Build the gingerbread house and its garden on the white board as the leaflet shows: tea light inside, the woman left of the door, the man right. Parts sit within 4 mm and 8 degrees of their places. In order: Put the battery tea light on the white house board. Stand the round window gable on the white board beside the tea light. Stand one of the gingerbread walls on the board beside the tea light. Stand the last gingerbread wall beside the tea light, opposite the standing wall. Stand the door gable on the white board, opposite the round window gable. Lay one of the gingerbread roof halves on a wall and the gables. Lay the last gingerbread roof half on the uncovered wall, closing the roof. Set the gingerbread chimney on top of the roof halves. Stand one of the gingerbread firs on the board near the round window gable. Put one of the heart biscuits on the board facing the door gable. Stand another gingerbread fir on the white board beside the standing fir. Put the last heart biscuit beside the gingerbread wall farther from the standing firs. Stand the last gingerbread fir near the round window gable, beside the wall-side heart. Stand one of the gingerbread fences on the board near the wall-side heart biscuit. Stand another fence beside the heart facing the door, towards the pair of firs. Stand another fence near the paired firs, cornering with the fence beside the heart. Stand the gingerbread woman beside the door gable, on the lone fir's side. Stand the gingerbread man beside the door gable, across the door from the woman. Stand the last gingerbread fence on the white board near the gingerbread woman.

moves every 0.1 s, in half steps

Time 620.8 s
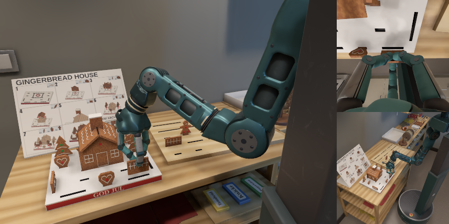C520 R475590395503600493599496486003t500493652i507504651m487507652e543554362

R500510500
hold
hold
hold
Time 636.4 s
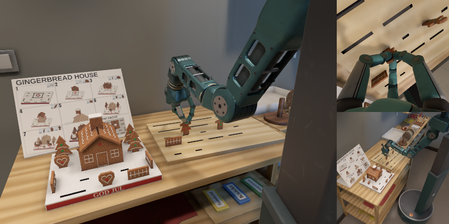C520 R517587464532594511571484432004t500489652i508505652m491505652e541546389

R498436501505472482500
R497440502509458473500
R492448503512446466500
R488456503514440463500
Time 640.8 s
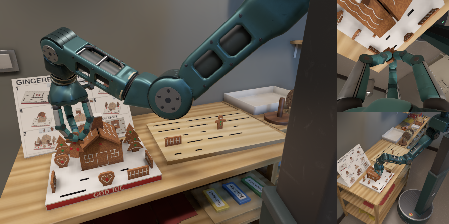C520 R437568391512599497562490422004t500489652i508505652m491505652e501532365

R497574499517454478500t499511494i491494494m512489491
R500574500510470486500i491494495m512489492
R502554499504488495500i491494495m512489492
R503532501i491494495m512489492
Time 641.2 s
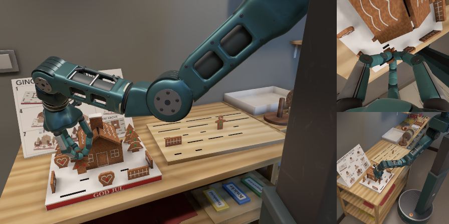C520 R437582391523597509577487437004t500489652i508505652m491505652e501532362

R503516501t499511494i491494494m512489491
R502508499t499511494i491494494m512489491
Rt499511494i491494494m512489491
R500500500t499511494i491494495m512489491
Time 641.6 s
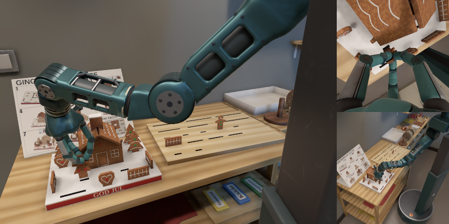C520 R437584391523597509577488437004t500489652i508505652m491505652e502533362

Rt499511494i491494495m512489491
Rt499511494i491494495m512488491
R501502502i491494495m511489492
R501504502i491494495m511489492
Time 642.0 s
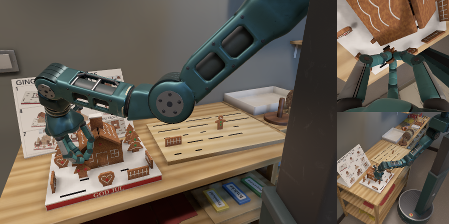C520 R437584391523597509577488437004t500489652i508505652m491505652e502533362

R502506503501502502500t499511494i491494495m512488491
R502506503t499511494i491494495m512488491
R501508502t499511494i491494495m512488491
R500510500i491494495m511488492
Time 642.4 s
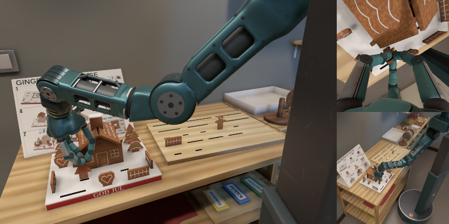C520 R437586392522597509576489436004t500489652i508505652m491505652e503533362

R500512500i491494495m511488492
R500512500t499511494i491494495m512488491
R500510500t499511494i491494495m512488491
R500510500t499511494i492494495m512488491
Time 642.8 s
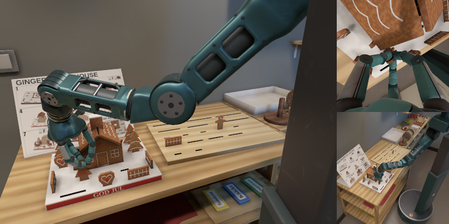C520 R437588392522597509576489436004t500489652i508505652m491505652e503533362

R500510500t499511494i492494495m512488491
R500510500t499511494i492494495m512488491
R500506500t499511494i492494495m512488491
R500502500t499511494i492494495m512488491
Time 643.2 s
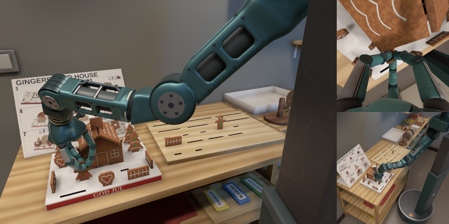C520 R437590392522597509576489436004t500489652i508505652m491505652e503533362

Rt499511494i492494495m512488491
Rt499511494i492494495m512488491
Rt499509495i493495496m510490493
Rt500504498i497498498m504496497
R500498500t500499500i501500500m499500500
Rt500499500
Rt500499500i502501500m499501500
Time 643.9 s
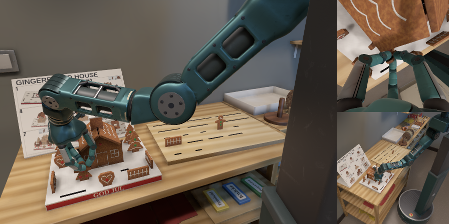C520 R437590392522597509576489436007t500487652i509505652m490506652e503534362

Rt500498500i502501500m499501500
Rt500497500i503502500m497502500
hold
Ri504502500m497502500
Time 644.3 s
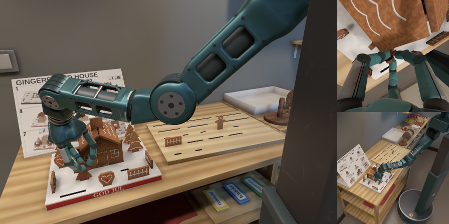C520 R437590392522597509576489436013t500484652i512507652m487507652e503534362

R500496500t500499500
R500476500t500493500i507504500m493504500
R500452500
R501432502i505503500
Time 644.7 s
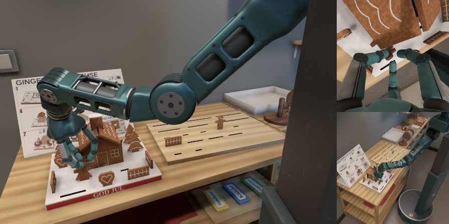C520 R437585392522597509576489436025t500479652i518510652m482510652e502533362

R504420507500502500500
R521412525498508501500
R543414546494514502500
R570440565492518503500
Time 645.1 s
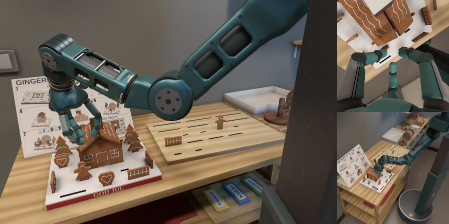C520 R441567397521598507573489432030t500477652i520512652m480512652e502532366

R591470572490520504500
R604498571490522504500
R607512567490524504500
R609520559492524505500
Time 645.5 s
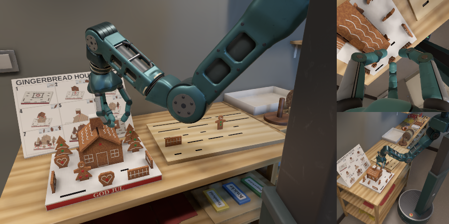C520 R462565412517598497562487422030t500477652i520512652m480512652e514539375

R611520555492524505500
R614520553492526505500
R614520553493526507500
R613522554494528509500
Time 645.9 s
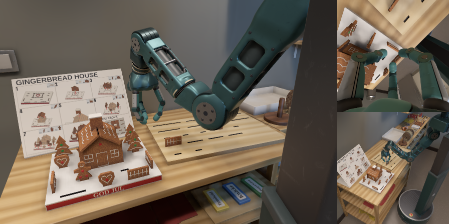C520 R486569424510599488547485413030t500477652i520512652m480512652e529546379

R609522556495530510500
R606522563493532512500
R600522572494534513500
R595524579496534512500
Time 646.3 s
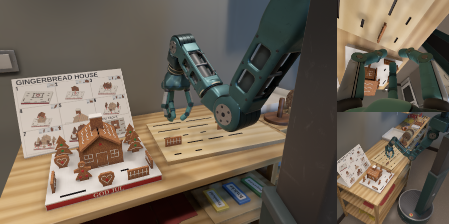C520 R508574437497598482527483405030t500477652i520512652m480512652e542549383

R593522583499532513500
R591518587499530513500
R592518586499530513500
R595516582501530513500
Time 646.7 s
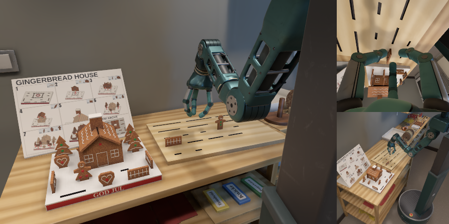C520 R527578456483597481506482402030t500477652i520512652m480512652e551546391

R596514576503530512500
R599516570503528512500
R598518561503526512500
R576520542503522508500
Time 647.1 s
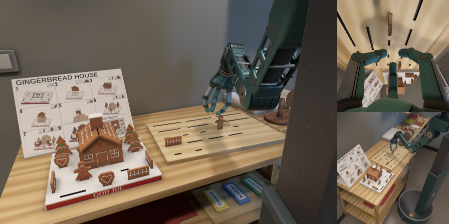C520 R547582472470594487487482402030t500477652i520512652m480512652e561542399

R547518522502514503500
R520510509503506501500
R504504502
hold
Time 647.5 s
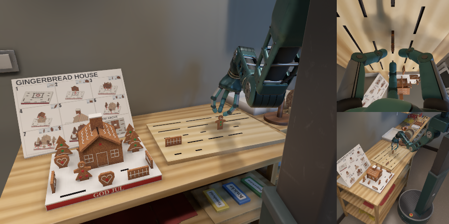C520 R554584475467594490481483403030t500477652i520512652m480512652e564542400

R500500500
R500502500t500502500i498499500m502499500
R500512500t500504500i496498500m504498500
R497526499499500498500t500504500m504498500
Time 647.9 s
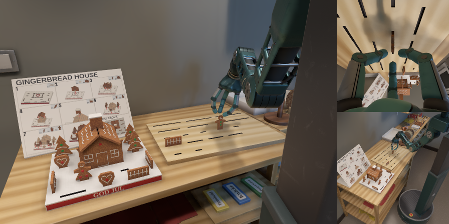C520 R554585475467594490481483403026t500479652i519511652m481511653e564542399

R497530499t500504500i496498500m504497500
R498528501t500504500i496498500m504497500
R500518500t500504500i496498500m504497500
Rt500504500i496498500m505497500
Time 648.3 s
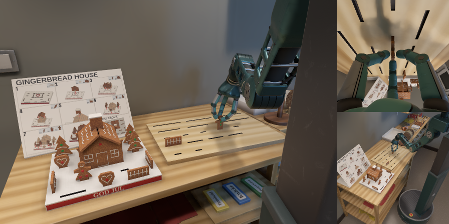C520 R553591475468594489481483403016t500484652i514508652m486508653e564542399

Rt500504500i496498500m505497500
Rt500504500i496498500m505497500
Rt500504500i496498500m505497500
Rt500501500i499500500m501499499
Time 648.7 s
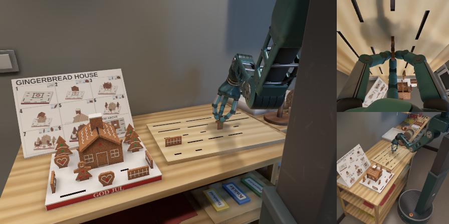C520 R553591475468594490481483403007t500488653i511506653m490506653e564542399

Rt500503498i495497497m506497496
Rt500506496i491495494m510494493
Rt500509495i488493492m512493492
hold
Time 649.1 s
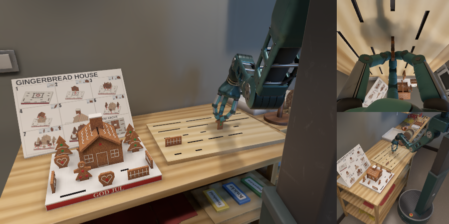C520 R553591475468594490481483403004t500489652i509505652m492504652e564542399

Rt500509496
hold
R500496500i488493493
R500476500t500509495m511493493
R496456498
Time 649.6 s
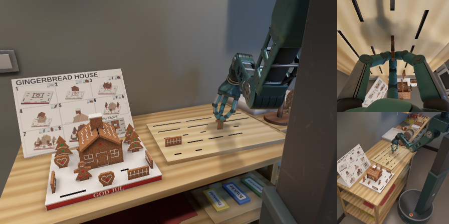C520 R553589475468594490481483403003t500489652i509505651m493504651e564542399

R479456485499498498500
R455468467498496497500
R430482442495494496500
R416488423494492494500
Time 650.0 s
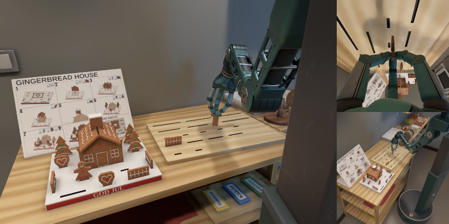C520 R545582468470595488483482403003t500489651i509505652m493504651e560545395

R415490412494492494500
R421490406495494496500
R428488401495496496500
R429486400495496496500
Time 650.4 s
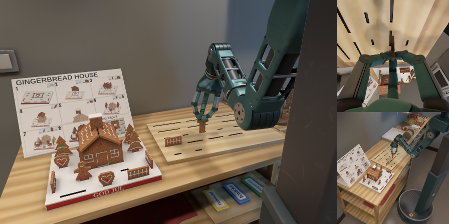C520 R528579448475596484486480403003t500489651i509505652m493504651e553551382

R429486400497496495500
R426484402497496495500
R419482409498498497500i488492492m510494494
R409482420501498497500i488492492
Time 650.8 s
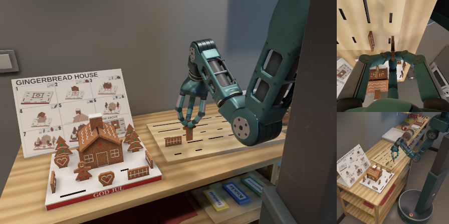C520 R513576427479596483487480403003t500489651i509505651m493504651e549554371

R399484434i488492492
R390484447502500499500i488492493
R387484456503502501500i488492493
R384484460504502502500i489492493
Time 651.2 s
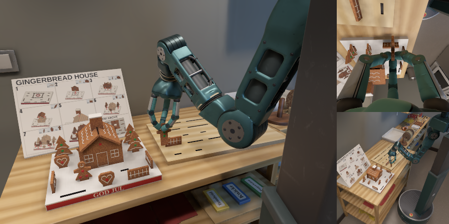C520 R490572414480597486487483402003t500489651i509505652m493504651e539552370

R385492457505500504500i488491492
R390502454505500504500i488491492
R411532457505502504500i488491492
R433556465505502504500i489491492
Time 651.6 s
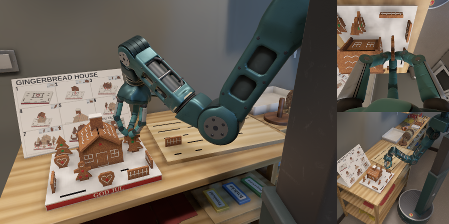C520 R467574404478597490487487402003t500489651i509505652m493504651e528549367

R464558478t500510495i489491492
R490544492i489491493
R502528499i489491493
R503514501i489491493m510494495
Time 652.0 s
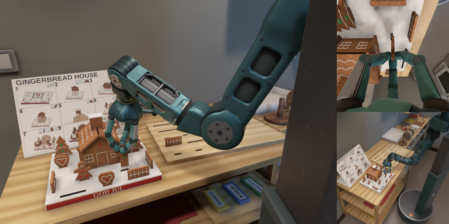C520 R463584401477597491486488402003t500489651i509505651m493504651e530550365

R500506500i489491493
Ri489491493
Ri489491492
Ri489491492
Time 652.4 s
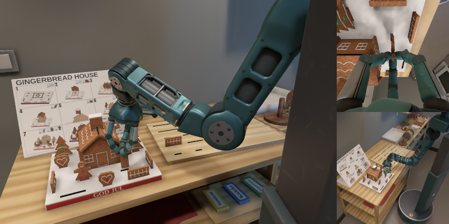C520 R463584401477597491486487402003t500489651i509505652m493504652e530550364

Ri489490492
R499502503499500503500i489491493
R499506503498500504500i489490493
R499510503498500504500i489490493
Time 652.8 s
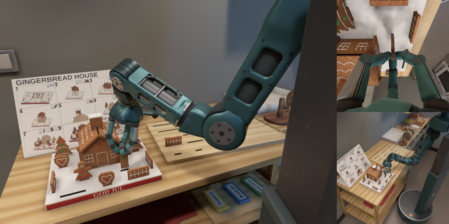C520 R462585401475596490487486402003t500489651i509505652m493504652e531550365

R499510503498500504500i489490492
R499510503i489490492
R498510501i489490492
R500510500i489490492
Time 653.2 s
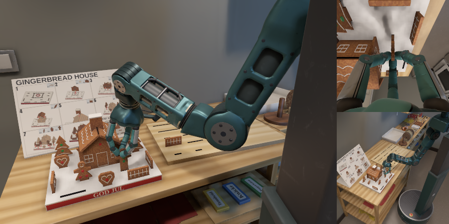C520 R462587402474596489487485402003t500489651i509505652m493504652e531551365

R500510500i489490492
R500512500i489490492
R500512500i489490492
R500510500i489490492m509494494
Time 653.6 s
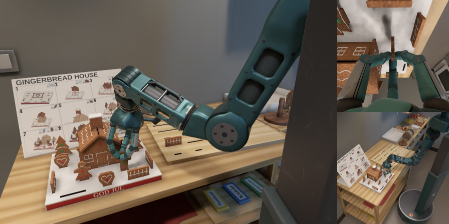C520 R462590402474596489487485402003t500489651i509505652m493504652e532551364

R500508500i489490492m509494494
R500506500i489490492m509494494
Ri489490492m509494494
Ri489490493m509494495
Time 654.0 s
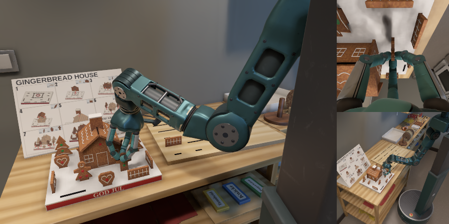C520 R462591402474596489487485402003t500489651i509505651m493504652e532551364

Ri489490493m509494495
Rt500508496i492492495m507495496
Rt500503499i497497499m503498499
R502500499t500499500i501500500m499500500
Rt500499500
Rt500498499i501501499m498501499
Rt500498499i502501499
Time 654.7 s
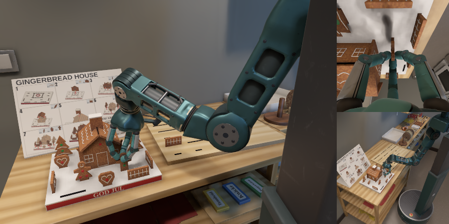C520 R462591402474596489487485402007t500487652i511506652m491505652e532551364

Rt500497500i503502500m497502500
R500496500t500497500
R500478500t500492501i507504501m491505501
R498456501t500491501i508505501m490506501
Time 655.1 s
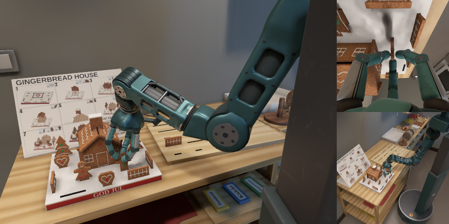C520 R462589402474596489487485402016t500483651i515508652m487507652e532551364

R499442503t500492501
R503442505m495503500
R518462521501492497500i502501500
R536486541503484493500
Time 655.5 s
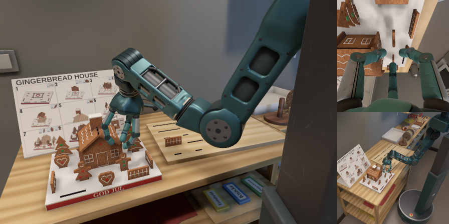C520 R463578404475596489489486402033t500475652i521512653m479512652e529549367

R557510563504478488500
R571524578508472486500
R579528583509472487500
R582526581510472486500
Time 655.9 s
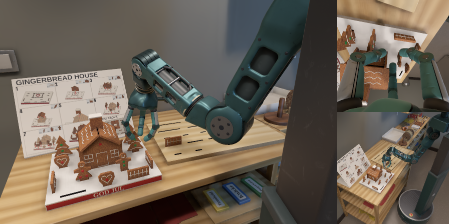C520 R477582419485598490506490401033t500475652i522512652m478512652e535550371

R586526576510474486500
R587526573511476488500
R585526567513478487500
R578526559514482489500
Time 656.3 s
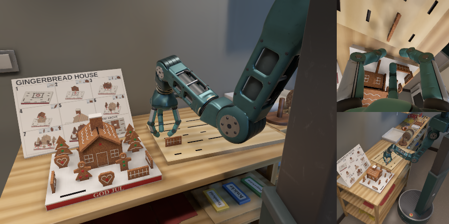C520 R496587436496600496524497403033t500475652i522512652m478512652e542552373

R552524538509488492500
R525520517
R508512505502498499500
hold
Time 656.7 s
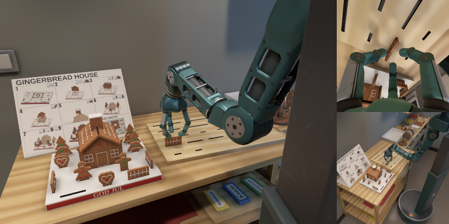C520 R503592441500600499530500404033t500475652i522512652m478512652e545553373

R500500500
hold
R500502500t500503500i498499500m502499500
R500512500t500505500i496497500m504498500
R500522500502500499500t500505500
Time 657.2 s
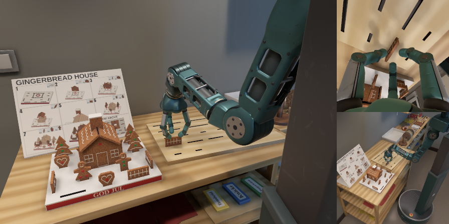C520 R503593441500600500530500405029t500477652i520512653m480512652e545553373

R500526500t500505500i496497500m504498500
R500526500t500505500i495497500m504498500
R500516500t500505500m504498500
Rt500505500i495497500m504498500
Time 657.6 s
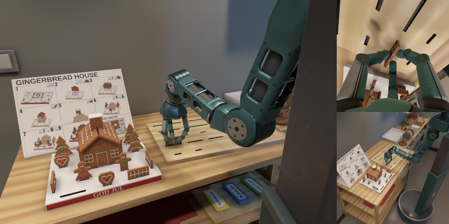C520 R503598441500600500530500405018t500484653i515509653m484509652e546553372

R500500500t500505500i495497500m504498500
Rt500505500i495497500m504497500
Rt500500499i500500499m505497500
Rt500499499i500500499m505497500
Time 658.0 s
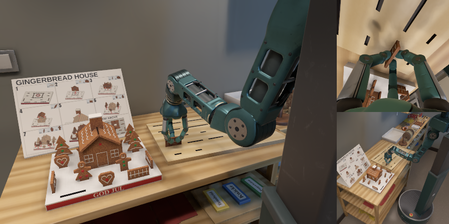C520 R503598441500600501530501405011t500486653i512507654m488507653e546553371

Rm506497499
Rt500505498i496497498m503498497
Rt500510496i491495495m507496495
Rt500513494i486492492m511493492
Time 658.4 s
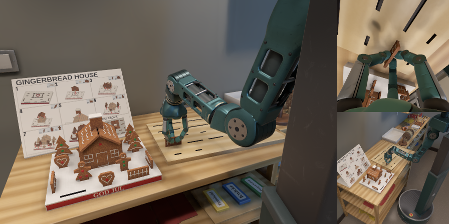C520 R503598441500600501530500405008t500486652i510506652m490506652e546553371

Rt500513494m512492492
Ri490494494m511493493
R500496500t500512494i491494495m510493494
R500476500i492494495m509493494
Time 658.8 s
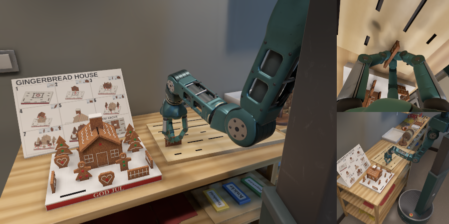C520 R503598441500600501530500405005t500486653i508505651m492504651e546553371

R499452498i489494494m511493493
R494428490
R487414475499498498500
R475428442496498498500
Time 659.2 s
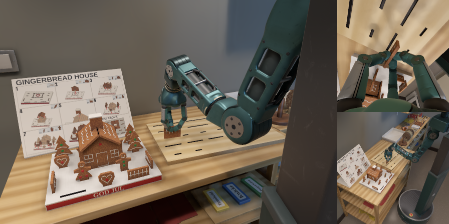C520 R502584439500600501530501405004t500486653i507504651m493504651e544552373

R464452409
R461476387496498498500
R460492381
R453500385
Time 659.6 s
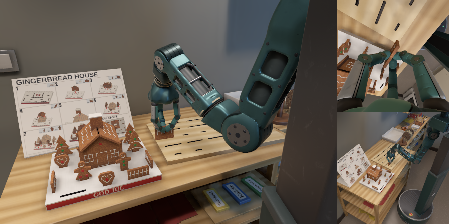C520 R495577417501600499531499405004t500486653i507504651m493504651e543554365

R440502394497498499500
R418502412500498500500
R399500431
R389500445503498501500
